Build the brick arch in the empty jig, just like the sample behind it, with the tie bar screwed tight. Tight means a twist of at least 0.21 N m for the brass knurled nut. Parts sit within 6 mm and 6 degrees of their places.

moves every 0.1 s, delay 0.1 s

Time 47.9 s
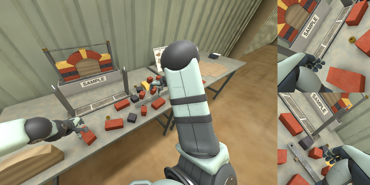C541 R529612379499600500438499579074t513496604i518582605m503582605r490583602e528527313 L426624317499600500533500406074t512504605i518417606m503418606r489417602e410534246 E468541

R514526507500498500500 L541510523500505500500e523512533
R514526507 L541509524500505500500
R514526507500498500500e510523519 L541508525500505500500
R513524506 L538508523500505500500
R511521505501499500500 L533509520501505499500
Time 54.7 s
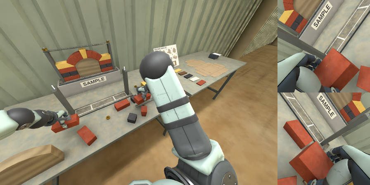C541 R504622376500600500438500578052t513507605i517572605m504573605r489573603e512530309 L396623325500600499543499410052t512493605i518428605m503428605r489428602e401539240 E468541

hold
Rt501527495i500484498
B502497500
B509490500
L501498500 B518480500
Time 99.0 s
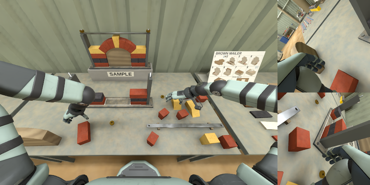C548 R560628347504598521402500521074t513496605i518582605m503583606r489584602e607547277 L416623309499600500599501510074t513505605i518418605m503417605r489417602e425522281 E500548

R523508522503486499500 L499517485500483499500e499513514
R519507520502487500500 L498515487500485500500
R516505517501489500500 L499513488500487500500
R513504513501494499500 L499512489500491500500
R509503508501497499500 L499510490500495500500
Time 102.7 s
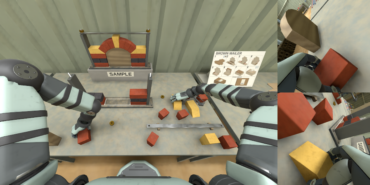C549 R571644359499597525400500498052t515507605i518572605m503572605r489571602e601558288 L416644302500600499593500536052t515492605i517427606m503428605r489428602e425536293 E500548

R488468490501509500500t499527495i499483498m500491499 L501482511500512500500t499470494i500516499m501511498
R482468487500513500500t498523497i500486499m500492499r500496500e509481482 L502484514500516500500t498473495i500514499r500505500
R477472485500515500500t498521497i500488499m500494499 L502487516500518500500t498476496i500513499m500510498
R473476483500514500500t497519498i500489499r501497500 L502489517500518500500t498478496i500511499m500509498r500504500
R470478482500514500500t498519498 L502488518501518500500t498479497i500510499m500508499e501495495
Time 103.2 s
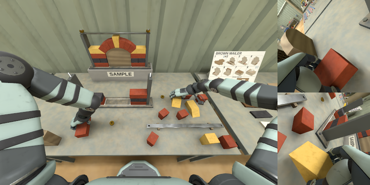C548 R561628352506597525403500523052t514506605i518571605m503571605r489571602e606548278 L417636311500600499600500506052t513493605i518428606m503428605r489428602e428530290 E500548

R469481482500515500500t498524497i500487499m501493499 L502488518501519500500t498479497
R469483482500515500500t500532494i500483498m501491499r500496499 L502488517500519500500t499478497
R468485482500515500500t501535492i500481497m500490498r500495499 L503488516500518500500
R467486482501515500500t501536492i499480497m500488498 L504487516501518500500t499476497i500511500m501509499
R467487483501515500500t501535492 L505486515501518500500
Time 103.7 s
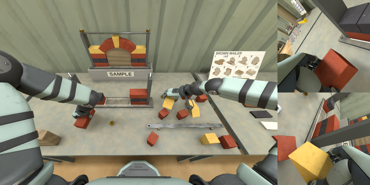C548 R544620343513597522414500550052t513507605i518571605m504571605r490571602e603539276 L419630322500600499595500470053t513493605i518428605m503428605r489428602e427526286 E500548

R466489483500514501500t501534492m500489498 L505485514500518500500t500472495i500513499m500510498r501505500
R465489483500515501500t501533493i500481497r500495500 L505484513500518500500t500469494i500515499m500511498
R466490485500515500500t500530494i500483498m500490498e463479514 L505483512500518500500t501466492i499517498m500512498
R464490486500515500500t500527495i500484498m500491498r500496500e456479514 L506483513501518500500t501465492
R464491487500515500500t500525496i500486499m500492499 L505484514501518500500t501466492
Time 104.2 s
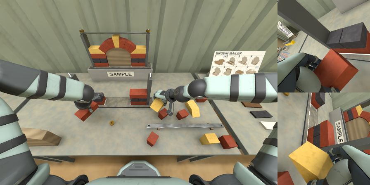C548 R526616334518597518431500573052t513506605i518571605m503571605r489571602e585528282 L422623330499600499579500439052t512493605i517428606m503428605r490428602e423521279 E500548

R464492488500515500500t500523497i500487499 L504486515500518500500t501468493i500516498m500511498
R464491492500515500500t500522497i500488499m500493499r500497500 L503488516500518500500t501470494i500514499
R463491496500516500500 L503489518500519500500t500473495i500513499m500510498
R464491502500516500500t499521497 L502491519500519500500t500476496i500511499m501509498r500504499
R468490510500515501500t500527496i499485499m500491499r500496500 L501492519500518500500t500477497i500510500
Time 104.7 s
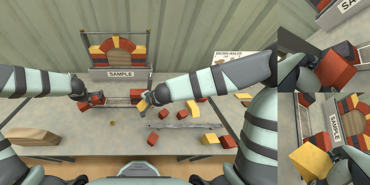C548 R508612331523597512453500588052t513506605i518571605m503571605r489571602e554520284 L424618339499600499556499417052t513493605i518428606m503428605r490428602e416521274 E500548

R473489518501515501500t500529495i499484498 L501493519500518500500t500478497m501508498
R481489526501515500500 L502494519501518500500i500509500m500508499
R488490531500515500500m501491498 L501496519501518500500t500476497i500511499
R494491534500515501500 L500497519500519500500t500472496i500513499m500510499r500505500e486514504
R498493534501514500500 L499498518500518500500t501468493i500516498m500512498r500506500
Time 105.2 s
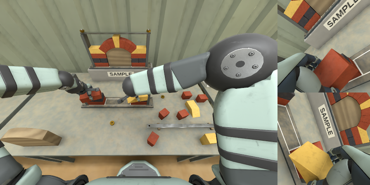C548 R496608345525597505481500598052t513506604i517571605m504571606r489571602e536525286 L424616350499600499524499403053t512493605i518428606m503428605r490428602e408526274 E500548

R501496530501512500500 L499499516501515500500t501465492i499517498
R504499523501509500500 L499502512501512500500i499518498
R506502515501505500500 L498504509500508500500
R506503508501502500500 L498503505500504500500i500517498
Lt501467493i500516499
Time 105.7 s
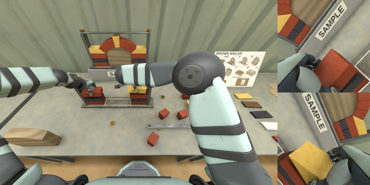C549 R496608358525597501498500600052t513506604i518571605m504571605r489571602e530532289 L422619358500600499501499400052t513493605i517428606m503428605r489428602e406531276 E500548

Lt501470494i500515499m501511498
L501497497501500501500t501472495i500513499m501510498
Lt500473495r501505500
Lm500510498
Li500513499
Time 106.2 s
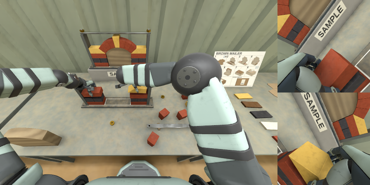C548 R497609359525597501498499600052t513506604i518571605m504571605r489571602e529532290 L422619359499600499500499400052t513493605i518428606m504428605r490428602e405531277 E500548

L502497499
R503498498500501500500 L503496498
L504496497
L503496498500500500500
hold
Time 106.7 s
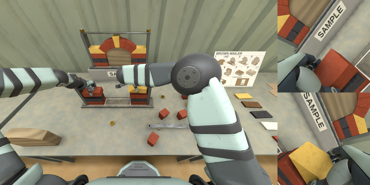C548 R497609359525597501499499600052t513506604i518571605m504571605r489571602e529532290 L423619358499600499500499400052t513493605i518428606m503428605r490428602e406531277 E500548

hold
R504502498500499499500 L498501499500500501500
R507506499499498498500 L495505499500501502500
R507508500499498497500 L495508499
R504509499t500521498i500489499m500493499r501497500 L497509499500501501500t500480498i500509500m500507499r500503500
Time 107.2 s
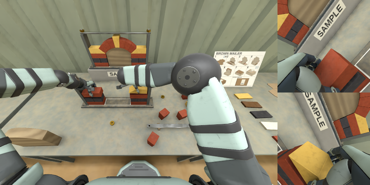C548 R499612359528596500497501600052t513506604i518571605m504571605r489571602e529533291 L421622359498600499499499400052t513493605i518428606m503428605r490428602e405532278 E500548

R502507498t500507500i500496500m500498500r500499500 L499506498500500501500t500493500i500503500m500503500r500501500
R502503498t500499500i500501500m500501500r500501500 L501502498t500501500i500499500m500499500r500499500
hold
R502501498i500501500m500501500r500502500 L501500498i500499500m500499500r500499500
Rt499500500i500501500m500501500 Lt500501500i500499500m500499500r500499500
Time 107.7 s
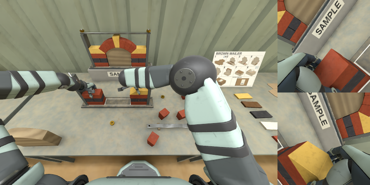C548 R499614359528596501496500600056t513504604i518573605m504573605r489572602e529534292 L420624359497600499499499400056t513495605i518426606m503426605r490426602e405534279 E500548

Rt500497500i500503500m500503500r500503500 Lt500503500i500497500m500497500r500497500
Rt500494500i500507500m500507500r500506500 Lt500508500i500492500m500493500r500493500
Rt500492500i500509500m500509500r500509500 Lt500510500i500490500m500491500r500491500
Rr500508500 Lt500507500m500494500
Rt500497500 L500499499i500498500
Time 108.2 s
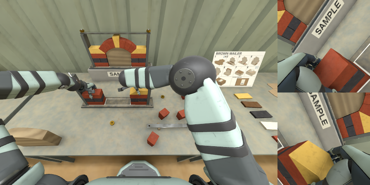C548 R499614359528596500497501600070t513497605i518581605m504580606r489580603e529534292 L420625359497600499499499400073t513504605i518416606m503419606r490419603e405534279 E500548

Lt500499500
Li500502500
hold
hold
Re503505505
